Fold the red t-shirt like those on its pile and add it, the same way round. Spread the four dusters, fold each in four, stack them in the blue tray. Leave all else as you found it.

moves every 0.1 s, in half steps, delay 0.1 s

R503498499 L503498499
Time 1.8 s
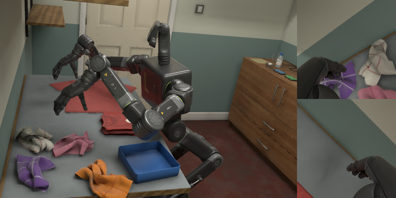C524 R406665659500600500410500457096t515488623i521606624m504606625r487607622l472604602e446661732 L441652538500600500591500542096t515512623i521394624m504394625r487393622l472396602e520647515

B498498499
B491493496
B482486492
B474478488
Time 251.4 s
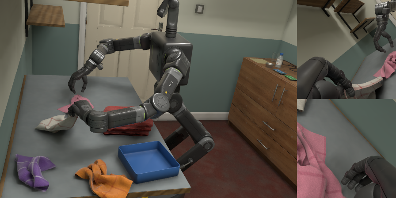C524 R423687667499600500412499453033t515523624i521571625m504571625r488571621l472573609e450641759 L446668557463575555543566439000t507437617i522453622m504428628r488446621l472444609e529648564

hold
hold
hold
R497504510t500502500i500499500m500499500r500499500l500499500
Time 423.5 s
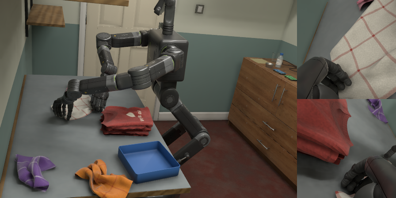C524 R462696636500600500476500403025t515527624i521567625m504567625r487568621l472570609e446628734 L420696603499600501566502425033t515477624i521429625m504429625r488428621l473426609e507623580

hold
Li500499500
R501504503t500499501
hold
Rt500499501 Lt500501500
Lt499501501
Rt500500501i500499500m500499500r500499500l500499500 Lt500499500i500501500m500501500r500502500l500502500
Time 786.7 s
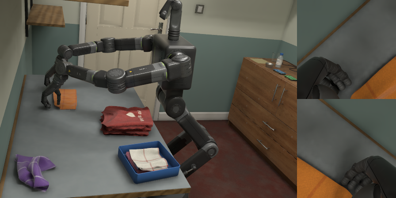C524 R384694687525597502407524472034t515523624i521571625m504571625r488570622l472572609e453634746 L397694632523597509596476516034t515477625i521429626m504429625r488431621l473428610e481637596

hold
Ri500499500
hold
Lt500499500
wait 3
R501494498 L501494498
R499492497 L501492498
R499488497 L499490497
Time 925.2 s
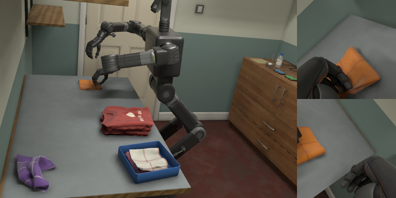C524 R426665772500600500428500431020t515529625i521564625m504564625r487565621l473566609e488621852 L444695726480598496596520517005t516457620i521440623m504435624r488434621l472432609e467636656

L498502499499500502500t501494498r500504500l500504500
L497502498t501493498i499506499m500503500r500503500l500504500
L497502498501500503500t500494499m500503500r500504500l500503500
L497502498i499507499l500503500
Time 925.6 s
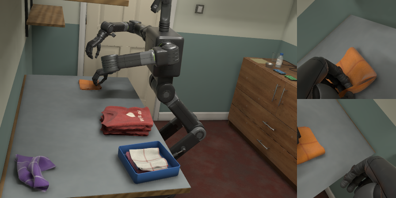C524 R427665772500600500428500431020t515529625i521564625m504564625r487565621l473566609e488621852 L443696726479598496596521516001t516456620i521441624m504439624r488439621l472438609e467636656

L497504498501500503500t500496499i500506499r500503500l501503500
Lt500499500i500505499r500503500l501503500
L498504496t500501501i500503499m500500501
Lt500503502i500502500l500502500
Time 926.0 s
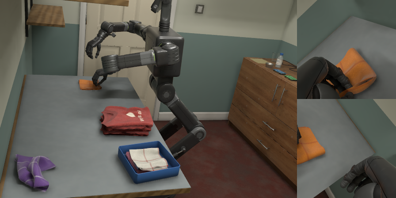C524 R427665772499600500428500431020t515529625i521564625m504564625r487565621l473566609e488621852 L442696726477597496596523517001t516457621i520442624m504441624r488444621l473442609e467636656

Lt499505502i500501500m500499501r500501500
L499504497r500501500
Lt499505502l500501500
Lt500504502m500500501r500501500
L501504498t500497499i500505499m500502500
L501502498t501489496i500509497m500504499
Lt502484493i500512496m500505498r500501500l500501500
Lm500505498
Lt502484493r500501500l500501500
L501500498r500501500
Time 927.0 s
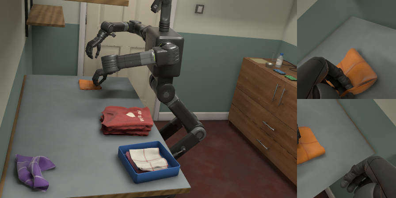C524 R427665772500600500428500431020t515529625i521564625m504564625r487565621l473566609e488621852 L442696726477597496596523517000t516457622i521443625m504443624r488446621l472445609e467636656

Li499512495m500505498r500501500l500501500
L499502497r500501500
Lt501484493i499513495
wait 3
L497490498
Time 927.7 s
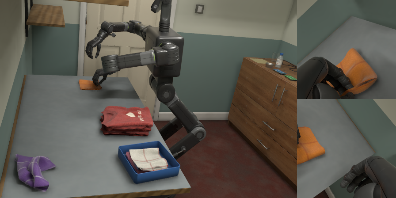C524 R427665772500600500428500431020t515529624i521564625m504564625r487565621l473566609e488621852 L442696726477597496596523516000t516457622i522443625m504444624r488447621l472445609e467636656

L495482497
L493476496499500502500
L491472495r500501500l500501500
L490468494t501484493
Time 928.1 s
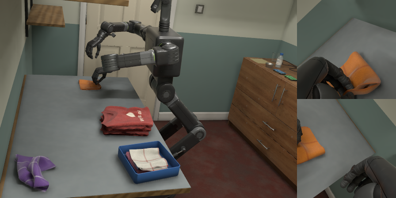C524 R427665772500600500428500431020t515529624i521564625m504564625r487565621l473566609e488621852 L441692726477597496596524516000t516456622i522442625m504445624r488447621l472445609e466634655

L489464496499500497500
L487464495500502496500
L484462495501502494500e497472489
L482462494501502494500e497470489
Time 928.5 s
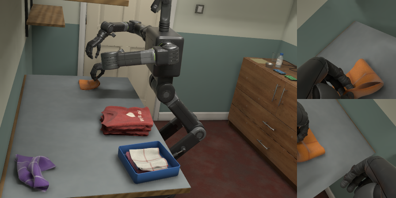C524 R427665772500600500428500431020t515529625i521564625m504564625r487565621l473566609e488621852 L438685725480598496597521515000t516456622i522442625m504445624r488448621l472446609e466630653

L481460493501502494500e498470492
L481460493501502494500
L479458492501502494500
L476460493502500492500
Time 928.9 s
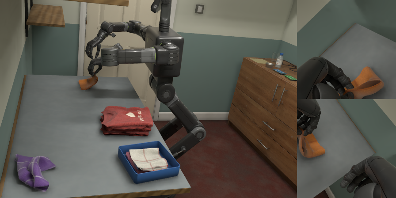C524 R427665772500600500428500431020t515529625i521564625m504564625r487565621l473566609e488621852 L434677724484599497598516514000t516456622i522442625m504445624r488448621l472446609e466624650

L473460491502500492500
L473460491501502491500
L473460491501502491500
L476460490502502492500
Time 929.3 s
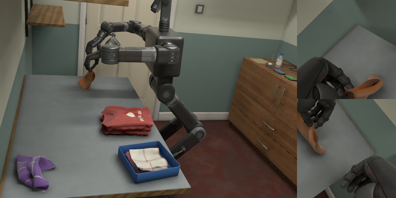C524 R426665772500600500428500431020t515529624i521564625m504564625r487565621l473566609e488621852 L429670723489599498598511514000t516456622i522442625m504445624r488448621l472446609e466621648

L478458490502502492500
L481456489502502492500e501470494
L485456491502504492500
L486456492501504494500
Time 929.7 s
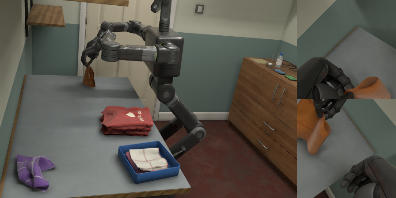C524 R426665772500600500428500431020t515529625i521564625m504564625r487565621l473566609e488621852 L424662721496600499599504513000t516456622i522442625m504445624r488448621l472446609e466617646

L488456493501504494500
L492456493500502496500
L497460494499502497500
L501462494
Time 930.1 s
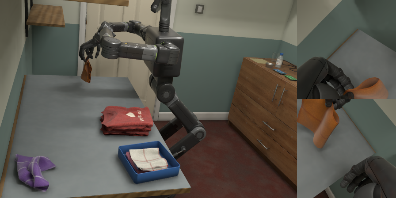C524 R426665772500600500428500431020t515529624i521564625m504564625r487565621l473566609e488621852 L422654720500600500599500510000t516456622i522442625m504445624r488448621l472446609e467612645

L502464492
L503464490
L504468489
L506470490
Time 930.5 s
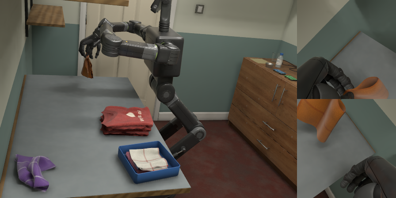C524 R426665772500600500428500431020t515529625i521564625m504564625r487565621l473566609e488621852 L422647719500600499600500510000t516456622i522442625m504445624r488448621l472446609e467609645

L507474492
L506484494
hold
L501498498
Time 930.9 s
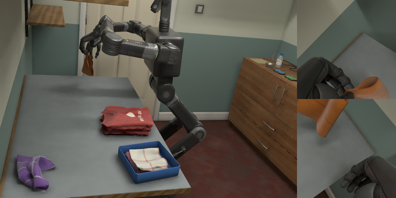C524 R426665772500600500428500431020t515529625i521564625m504564625r487565621l473566609e488621852 L423643718500600499600500510000t516456622i522442625m504445624r488448621l472446609e468606644

hold
L503498499501500498500
hold
hold
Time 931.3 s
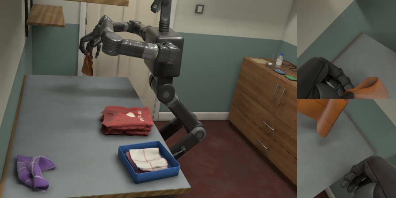C524 R426665772500600500428500431020t515529625i521564625m504564625r487565621l473566609e488621852 L423643718501600500600499510000t516456622i522442625m504445624r488448621l472446609e468606644

hold
hold
hold
hold
